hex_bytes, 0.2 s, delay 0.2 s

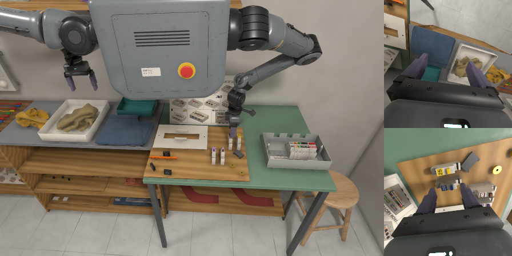R 194 813 940, 0 100 0, -8 0 -100, 58. L -522 549 966, 0 100 0, -100 0 -2, 94. Base. Camera 926, -2 64 77, 100 3 0

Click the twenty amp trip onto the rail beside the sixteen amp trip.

7FF80A93280080080061A800800800800800800000800800800
